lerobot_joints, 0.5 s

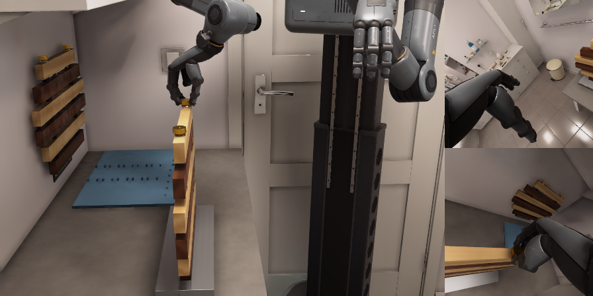R joints 71 57 -84 117 68 -110 163, 509 -205 352, 0 0 -100, 4 -100 0, 17, tips 16 30 123, 25 64 124, 6 63 124, -14 43 56. L joints 20 8 -12 128 -10 -115 30, 509 216 465, 0 0 -100, -94 -33 0, 96, tips 17 13 122, 29 -106 123, 6 -107 125, -18 -107 121. Torso joints 897. Camera 1424 490 627, -79 -51 -33, -54 84 -2
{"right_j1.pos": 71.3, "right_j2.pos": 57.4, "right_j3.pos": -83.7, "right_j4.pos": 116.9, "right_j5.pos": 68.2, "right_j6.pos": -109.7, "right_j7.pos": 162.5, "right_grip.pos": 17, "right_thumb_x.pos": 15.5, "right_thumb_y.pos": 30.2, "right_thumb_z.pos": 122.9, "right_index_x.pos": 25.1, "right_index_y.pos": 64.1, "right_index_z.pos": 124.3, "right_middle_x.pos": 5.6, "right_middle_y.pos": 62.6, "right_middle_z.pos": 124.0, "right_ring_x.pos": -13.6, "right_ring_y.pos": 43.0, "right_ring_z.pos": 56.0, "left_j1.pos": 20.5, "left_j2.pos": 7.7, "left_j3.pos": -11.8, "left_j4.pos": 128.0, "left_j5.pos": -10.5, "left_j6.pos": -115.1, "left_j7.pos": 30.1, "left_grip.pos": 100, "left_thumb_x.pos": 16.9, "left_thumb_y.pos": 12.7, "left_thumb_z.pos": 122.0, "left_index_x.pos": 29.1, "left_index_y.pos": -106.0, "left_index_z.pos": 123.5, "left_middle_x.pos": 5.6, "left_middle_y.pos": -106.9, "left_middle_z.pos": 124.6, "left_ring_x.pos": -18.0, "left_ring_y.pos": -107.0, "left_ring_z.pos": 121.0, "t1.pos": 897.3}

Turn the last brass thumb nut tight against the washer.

{"right_j1.pos": 71.3, "right_j2.pos": 59.4, "right_j3.pos": -85.2, "right_j4.pos": 120.2, "right_j5.pos": 63.5, "right_j6.pos": -107.3, "right_j7.pos": 156.6, "right_grip.pos": 22, "right_thumb_x.pos": 15.5, "right_thumb_y.pos": 27.8, "right_thumb_z.pos": 123.1, "right_index_x.pos": 25.2, "right_index_y.pos": 67.2, "right_index_z.pos": 124.6, "right_middle_x.pos": 5.6, "right_middle_y.pos": 65.2, "right_middle_z.pos": 124.2, "right_ring_x.pos": -13.5, "right_ring_y.pos": 43.0, "right_ring_z.pos": 55.9, "left_j1.pos": 20.5, "left_j2.pos": 7.7, "left_j3.pos": -11.8, "left_j4.pos": 128.0, "left_j5.pos": -10.5, "left_j6.pos": -115.0, "left_j7.pos": 30.1, "left_grip.pos": 100, "left_thumb_x.pos": 16.9, "left_thumb_y.pos": 12.7, "left_thumb_z.pos": 122.0, "left_index_x.pos": 29.1, "left_index_y.pos": -106.0, "left_index_z.pos": 123.5, "left_middle_x.pos": 5.6, "left_middle_y.pos": -106.9, "left_middle_z.pos": 124.6, "left_ring_x.pos": -18.0, "left_ring_y.pos": -107.0, "left_ring_z.pos": 121.0, "t1.pos": 897.3}
